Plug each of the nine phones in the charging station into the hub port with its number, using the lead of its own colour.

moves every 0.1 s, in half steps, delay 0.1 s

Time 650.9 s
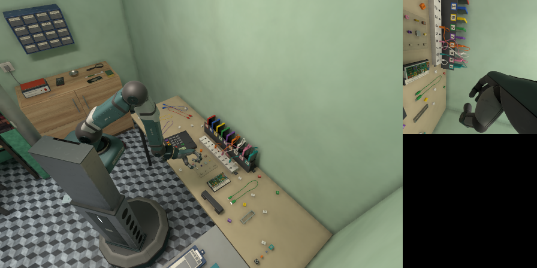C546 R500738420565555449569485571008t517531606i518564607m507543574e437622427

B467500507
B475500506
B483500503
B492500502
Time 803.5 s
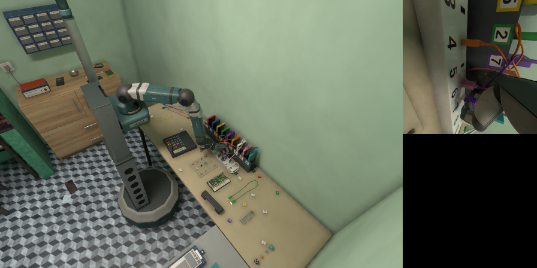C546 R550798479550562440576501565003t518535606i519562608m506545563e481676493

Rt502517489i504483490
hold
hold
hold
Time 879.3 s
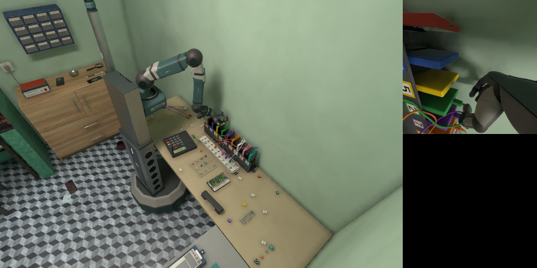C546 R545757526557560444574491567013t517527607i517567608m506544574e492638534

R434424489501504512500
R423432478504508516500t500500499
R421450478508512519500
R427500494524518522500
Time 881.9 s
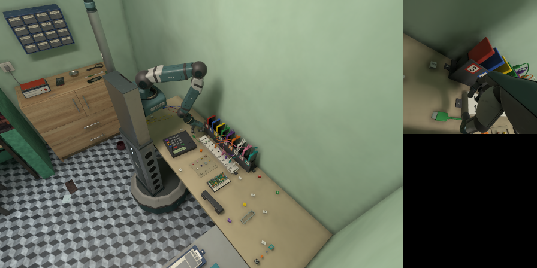C546 R499794537501599489599500511018t509518615i521558605m506544574e499658535

Rt496488505i499488488
Rt497488504i498489488
Rt498491503i498491487
Rt498492502i499493487
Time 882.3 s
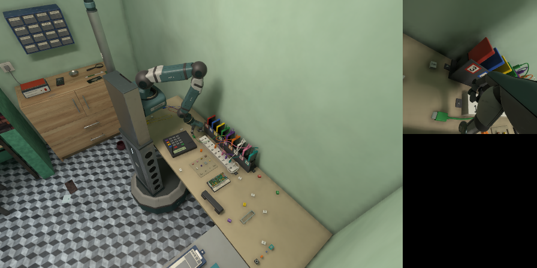C546 R499794537501599489599500511024t504505621i520543590m506544574e499658535

Rt498493501i499494486
Rt498493500i500496487
Rt499493499i501499490
Rt499494499i501501493
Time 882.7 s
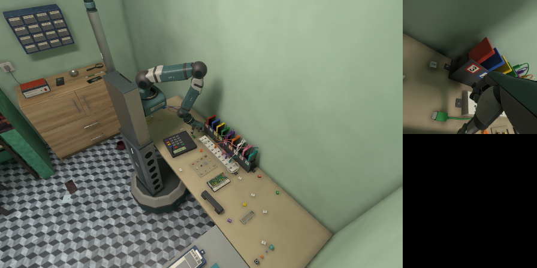C546 R499794537501599489599500511030t501494623i520536572m506544574e499658535

R500500502i501503494
R499508514504500500500i500504495
R501516528506500501500t500499500i500504496
R501518530508500501500i500503497
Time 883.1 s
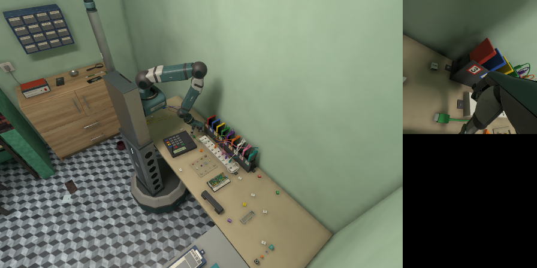C546 R499795540501600491599500511036t500491622i520540565m506544574e499658536

R501516526
R502510516504500500500
hold
hold
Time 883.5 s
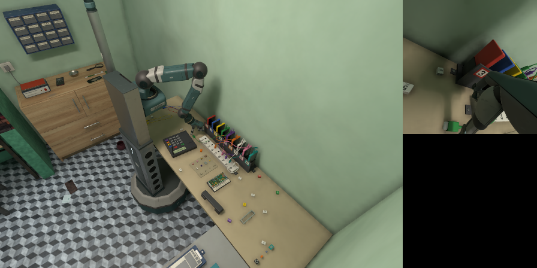C546 R499798544501600495599500511038t501490622i520542563m506544574e500662541

hold
R501506492508514501500
R504516483514528501500
R504522483514526501500
R503526488510518501500
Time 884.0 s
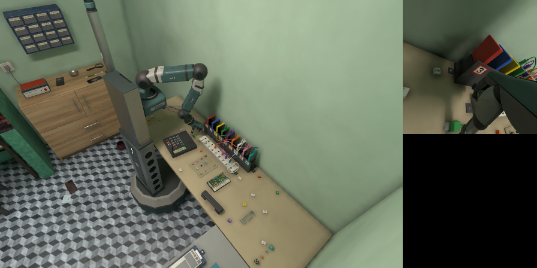C546 R500799543500600500600500500038t501490622i520542563m506544574e500664539

R501528492506512499500
R503526494506510497500
R508514497511516493500
R514500501517522486500
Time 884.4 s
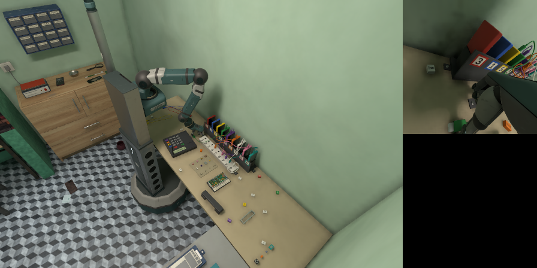C546 R500805541501600507599499489038t501490622i520542563m506544574e501670536

R517492504520524480500
R517490506522524476500
R511490505520520478500
R502486502516516484500
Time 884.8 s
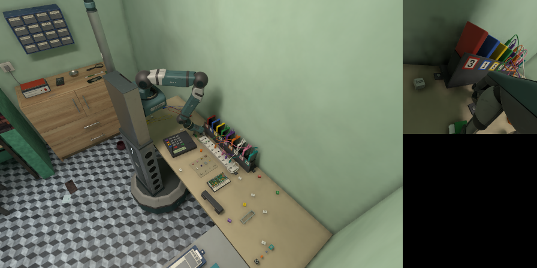C546 R504804542517597519595489471038t501490622i520542563m506544574e501676536

R491478495506506497500
R485472488495498511500
R484472484492496515500
R489478487492494515500
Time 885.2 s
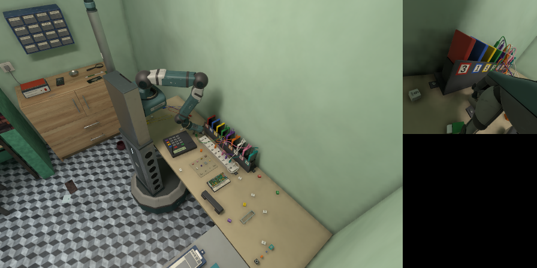C546 R503800541521595523593488465038t501490622i520542563m506544574e501674535

R493488493495496511500
hold
hold
hold
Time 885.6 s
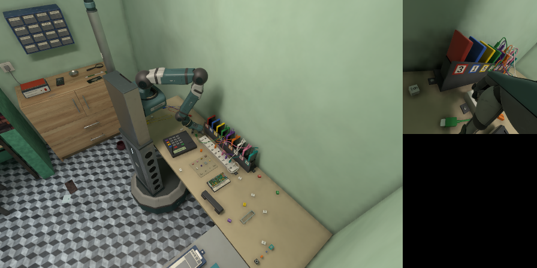C546 R501797539513597520594493468038t501490622i520542563m506544574e501667533

R496502502494494503500t514513503i501508530
R492504505490488503500t515514502i497527544
R491506507488484503500t512512499
R491508507488484505500t504508494
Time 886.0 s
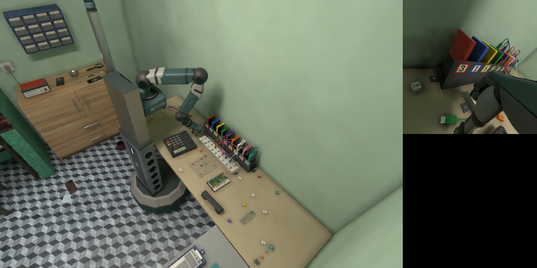C546 R500797540511598517596494472031t511499624i522547591m506544574e501667534

R490506505490486505500t501511487
R490506505490486505500t501514485
R490506505490484505500t501511488
R493506507490484505500t501509494
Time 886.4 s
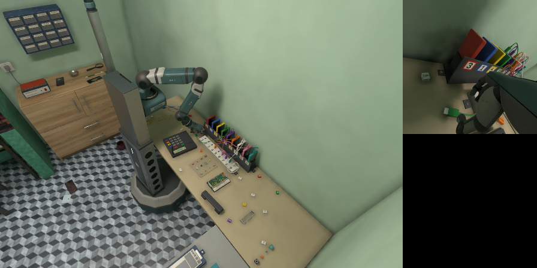C546 R498799541506599510599495484027t516514613i518569607m506544574e501667536

R491506507490484505500
R490506505490484503500
R490508505490484503500
R492506505490486505500t500501500
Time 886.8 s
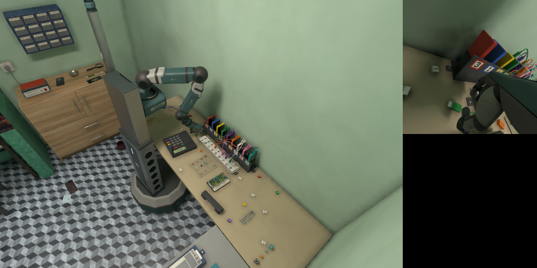C546 R496800542502600502600498498019t517523607i517569607m506544574e501667538

R494504505494490503500
Rt500499499i500499500
R500500500500500500500t500503499i500495499m500500498
Rt500502500i500499500m500499500
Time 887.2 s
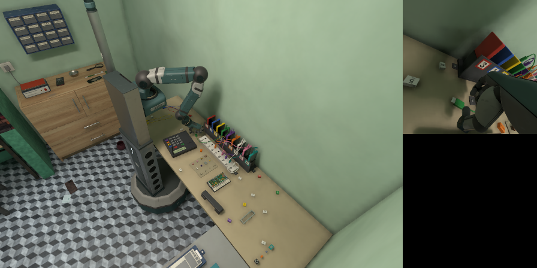C546 R495801542500600498600500504018t517523606i517569607m506544574e501667539

R500502500t500506499i500497499m500500498
R500522500t500500501i500503501m500500501
R500542500t500499500m500500501
R500542500
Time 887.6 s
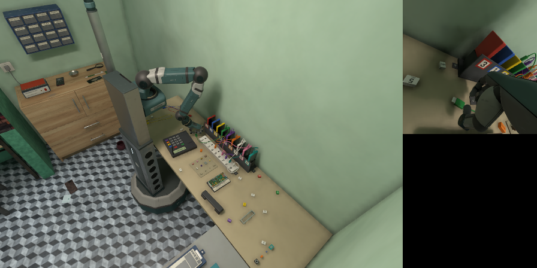C546 R495803542500600498600500503013t517527606i518566607m506544573e501669539

R500530500t500499500
R500516500
hold
hold
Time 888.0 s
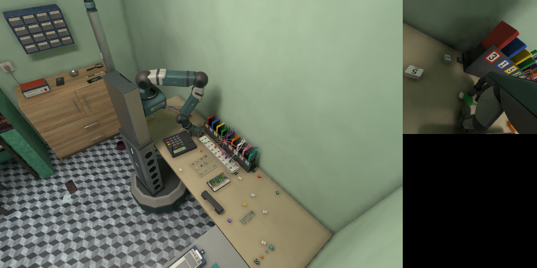C546 R495810542500600498600500503016t517525606i517569608m506543574e501676539

hold
Rt501505500i500495500
hold
hold
Rt500499499i500499499
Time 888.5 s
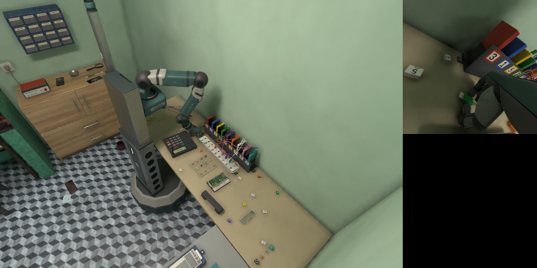C546 R495810542500600498600500503010t518529606i517565608m506543574e501676539

Rt500504498i501494497m500500498
Rt499499499i500498499m499500500
Rt500505498i501493498m500500498
Rt500499501i500501501m500500501
Rt500502500i500499500m500500499
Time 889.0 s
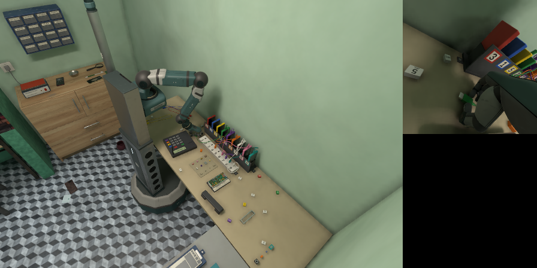C546 R495810542500600498600500503005t517531605i518560606m506543573e501676539

Rt500502500i500498500m500500497
Rt500501500i500498500
Rt500501500i500498500m500500497
R500502502506508499500m500500497
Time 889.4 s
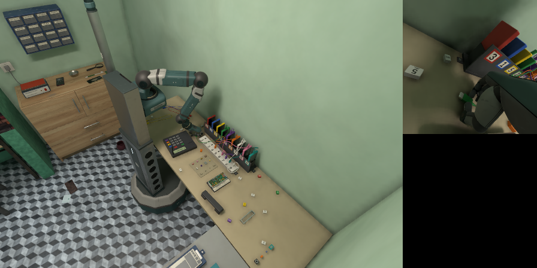C546 R495810542500600498600500503005t517532605i518561607m506543570e501676539

R503502506516520498500i500499500
R503502508524530497500t500499500m500501500
R503502508528534497500m500500502
R503502508528536495500
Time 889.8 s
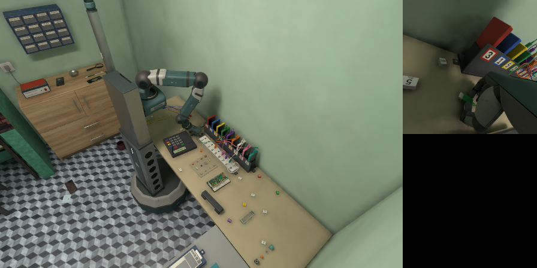C546 R495810544502600508599499490005t517532605i518561607m506543568e501678539

R505502508529536493500t500500501m500500502
R505502508529534491500m500500502
R503502510529532489500i500500501m500500502
R503502510531530487500
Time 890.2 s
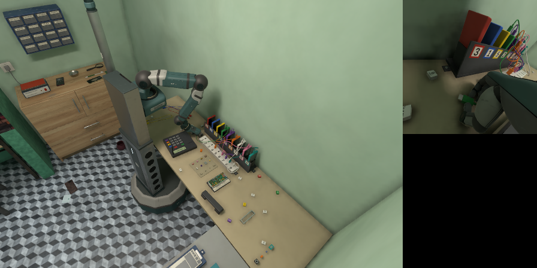C546 R497810546512595528593499464005t517531606i518560607m506543570e501682539

R503504510531528485500m500500501
R505504512530526481500t500499500i500499499m500500501
R505504512532524479500
R505504512528520479500
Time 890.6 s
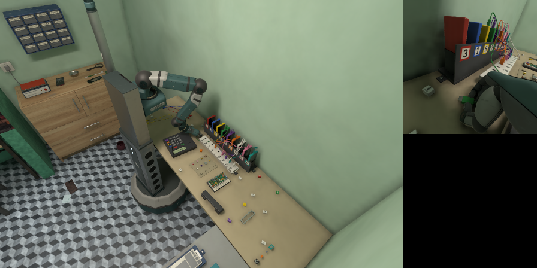C546 R498810549531584545583499444005t517532606i518561608m506543572e500691541

R505504510524514481500
R503504506517510488500
hold
Rt500501500
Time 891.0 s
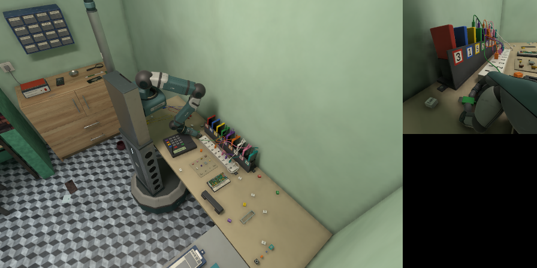C546 R500810552546570555576500435006t518531606i518561607m506543572e498700542

hold
hold
R500500500500500500500
hold
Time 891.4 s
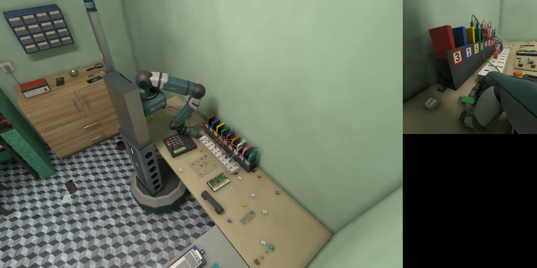C546 R500810552547569555576500435005t518532606i518561607m506543572e498700542

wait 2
Rm500500501
R502502500t500499500i500501500
Rt500498500i500503500m500500502
Rt500497500i500504500
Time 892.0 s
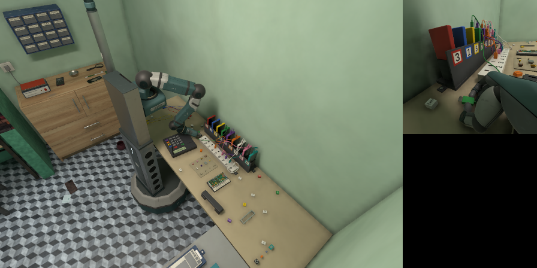C546 R500810552547569555576500435006t518531606i518561607m506543573e498700542

Ri499504500m500501502
Ri499503501
Ri499503501m500501502
R500500500
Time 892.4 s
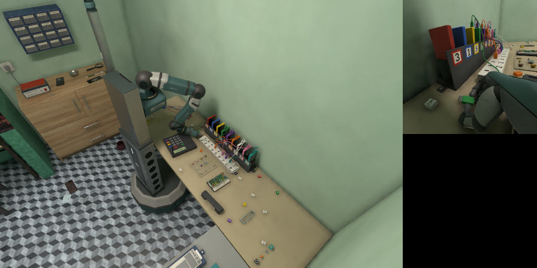C546 R500810551547569555576500435010t518529606i518564607m506543574e498700542

R500498502
hold
hold
Ri500499500
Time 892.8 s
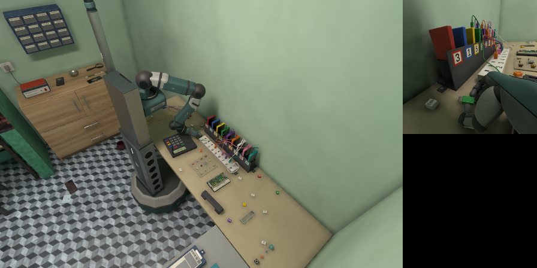C546 R500809552547569555576501435012t518528606i517566608m506544575e498700542

hold
Rt500502500i501497500m500500499
R500502500t500503499i501497498
R502502500t500502500i500498500
Rt500503499i500496499m500500499
Rt501506498i501493498m500500497
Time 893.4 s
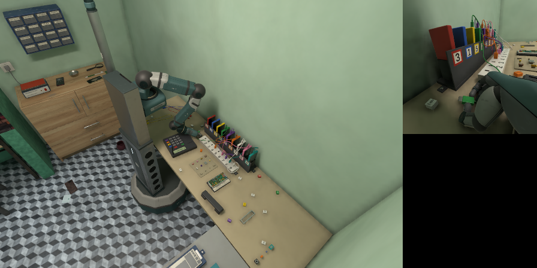C546 R500810552547569555576501435008t518531606i518564607m506544574e498700542

Rt501509497i502492496m500500497
Rt500498501i500502501m500500502
Ri499503501m500500502
Rt499496501i499504501m500500503
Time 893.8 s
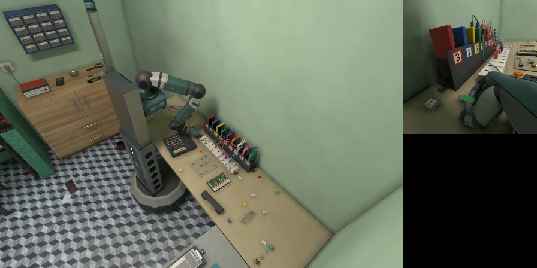C546 R500810552547569555576501435005t518532606i519562607m506544573e498700542

Rt499498501i499502501
Rt499504500i500496500
Rt500505500
R500502502i500495500
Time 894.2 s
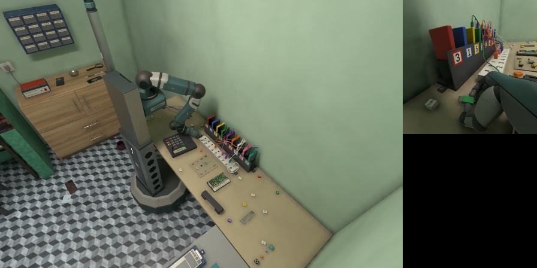C546 R500810552547569555576500435006t517532607i518562608m506544574e498700542

Rt501502499i501497499
Rt501511494i502488494m500500498
Rt502520487i504480487m500500497
Rt503522486i505479486m500500497
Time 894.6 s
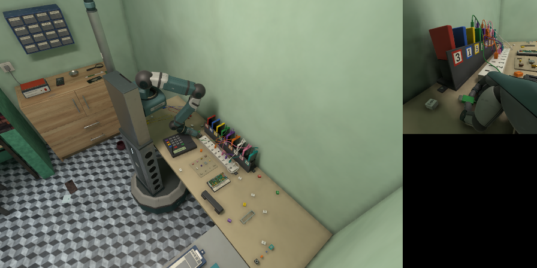C546 R500810552547569555576500435003t518534606i518560608m506544573e498700542

Rt503523485i505478485m500500497
R500500500t502520488i504481488m500500497
R500494500t501516490i503484491m500500497
R500486500m500500497
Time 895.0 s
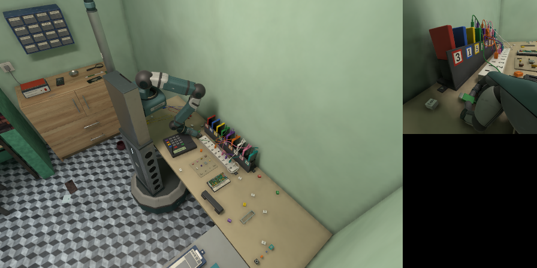C546 R500810552547569555576501435002t518535606i518559607m507544569e498700542

R500482500t501513492i502487493m500500497
R500482500t501510494i501490495m500500497
R500488500m500500497
Rm500500497
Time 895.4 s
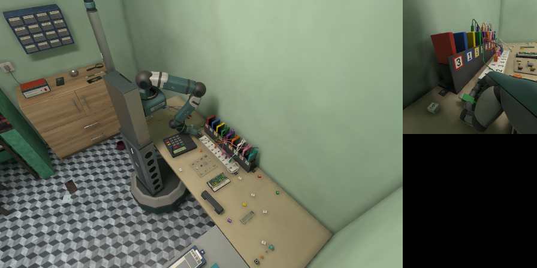C546 R500806552547569555576501435002t518534606i518559607m507544566e499697542

hold
hold
R500476500498498498500m500501499
R500454496494498499500
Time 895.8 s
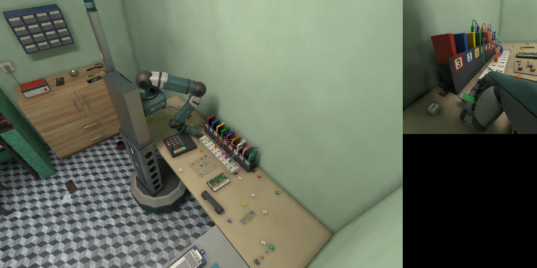C546 R500805552547569555576500435002t518534606i519559607m507544563e499696542

R505452485480492498500
R509458473463484496500
R512464465453480495500
R512468463447478495500
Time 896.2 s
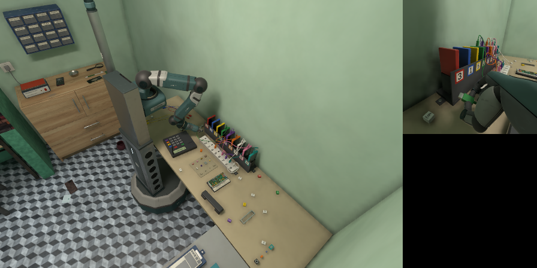C546 R501795547544578544581486443003t518534606i519559607m507545563e501687539

R512468461445476498500
R514468460444476500500t501513493i502488493
R514470460444476500500i502488494
R512470461444476500500t501511495i502490495
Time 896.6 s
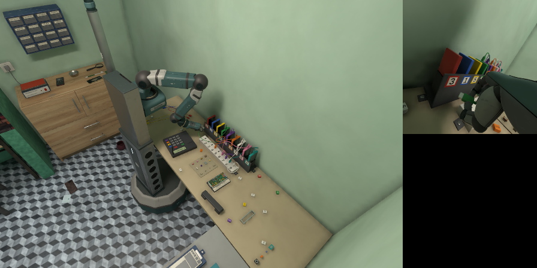C546 R504789537539591515589467468003t518534606i518559607m507545563e501676532

R512470463444474502500t501513493i502488493
R514470462444474502500t501516492i503486492
R512470463444474504500t501515492
R512468461442474504500
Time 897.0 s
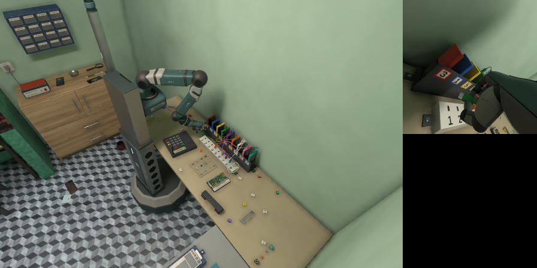C546 R506782528538591484592462502003t518534606i518559607m507545563e500667527

R512468461442474504500t502518490i504484490
R512470461442476506500t502520488i504482489
R514472460442476506500t503522486i505480487
R516476464444476506500
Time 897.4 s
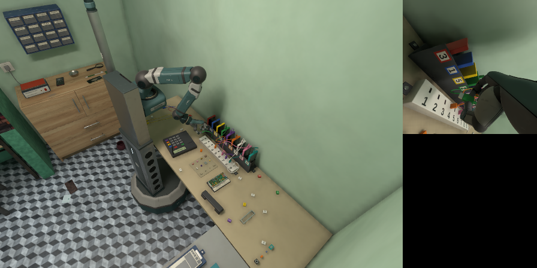C546 R509775518540579454590474534002t518534606i518559607m507545563e498659523

R524500475448476507500
R531528489456476507500
R535556506474482503500t502519488i504482489
R534570521492488501500t501516491i503486492m500501499
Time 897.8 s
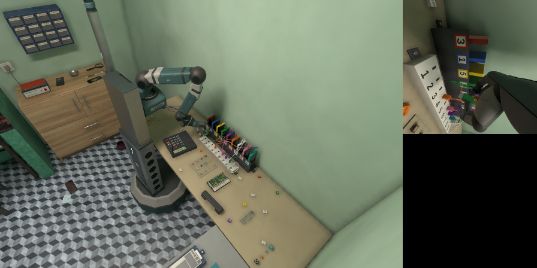C546 R515777513547561437583494556002t519534606i518559607m507545563e498658522

R526564521500492500500t501518490i503484491
R518552518t502520488i504482489
R513542513500496500500t502522486i504480487m500500501
R509532509t502519488i503483489m500499500
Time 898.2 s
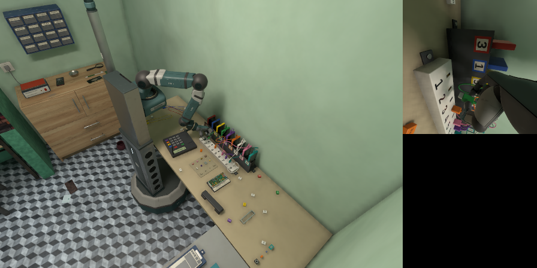C546 R520790517550560438580495560003t519534606i519559607m507546562e500671525

R505520508t501515491i503486492m500500499
R503510506t501511494i502490495
Rt501510494i502490495
R500500502500500500500m500500501
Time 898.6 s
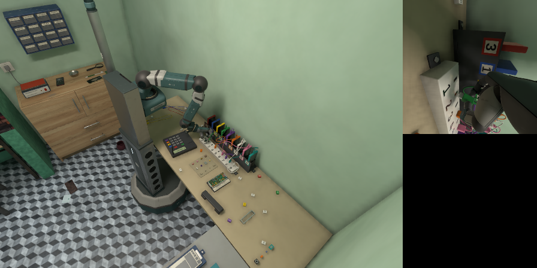C546 R522794518551560439579495561003t519534606i519559607m507546561e501676526

R500500500
hold
hold
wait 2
R502506502495498492500
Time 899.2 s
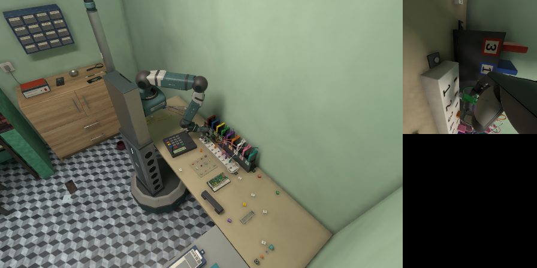C546 R522794518551560439579495561003t519534606i518559607m507546562e501676527

R504512502490496485500
R502510502493496489500
R500506502
R498502500
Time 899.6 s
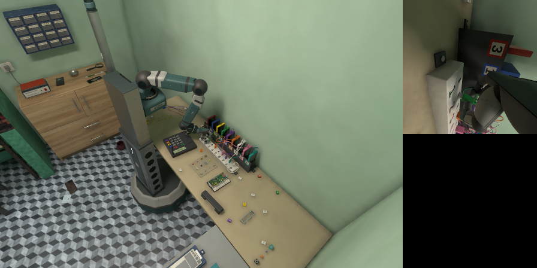C546 R522795518557554438577492563003t519534606i518559607m507546562e501682527

R496502500
R496502500t500513493i502488493
R498502500t500511495i502490495
R496502500
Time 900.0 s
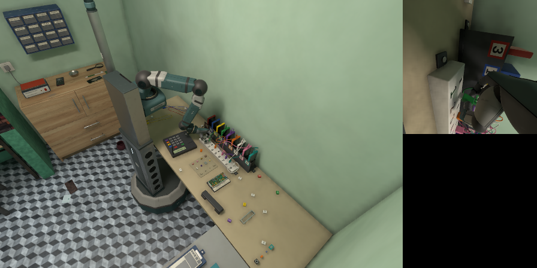C546 R522796518557554438577492563003t519534606i518559607m507546562e501683527

hold
Rt501512494i502489494
Rt501514492i503487492
Rt501517491i503485491
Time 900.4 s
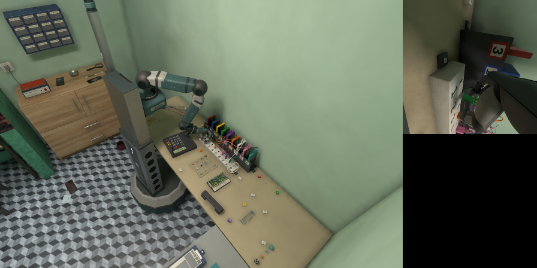C546 R522796518557554438577492563003t518534606i518559607m507546562e501683527

Rt502519489i504483489
Rt502521487i504481487
hold
Rt502518490i504484490
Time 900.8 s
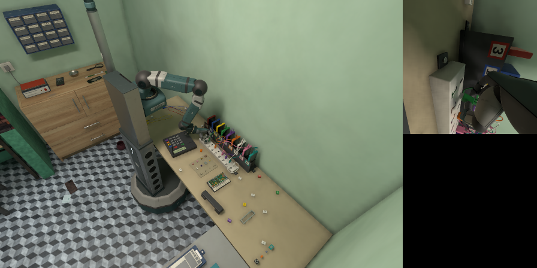C546 R521796518557554438577492563003t518534606i518559607m507546562e501683527

Rt501513493i502487493m500500499
R498502502t501510495i502490495
R498502502502500502500t500506497i501494497
R496500502502500504500t500505498i501495497
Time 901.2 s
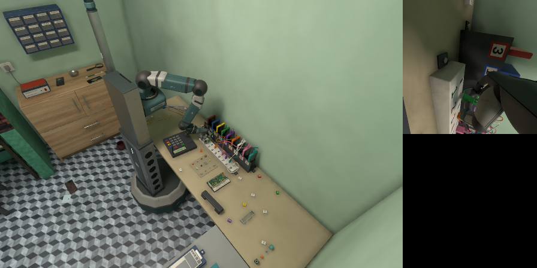C546 R521796518557554438577492563003t518534606i518559607m507546561e501683527

R496500502502500504500i501494497m500500501
R498502504502500504500t501507497i502492496
R498502504504500504500t501508496
Rt501509496i502491495
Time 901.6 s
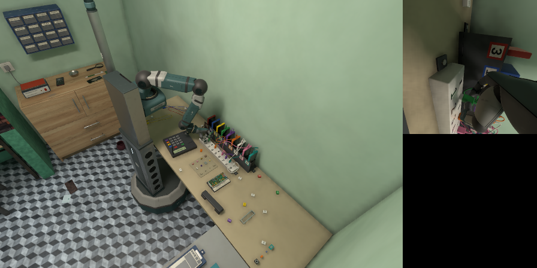C546 R521796519555556439577493563004t518534606i518560607m507546562e501682527

R498502502502500502500i501490495
R498502502502502504500
R498502500504502504500
hold
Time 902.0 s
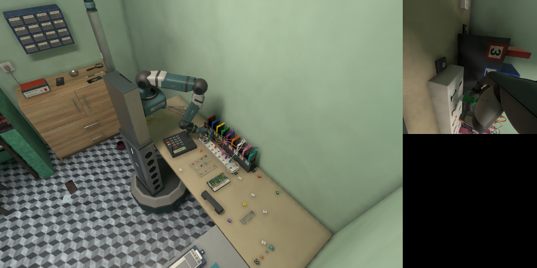C546 R521796520554559440578493562004t517534606i518560608m507546562e501681528

hold
Rt502511495i502488493m500499501
R500502500t503519490i504481488
R502502500496498498500t504523486i505478484
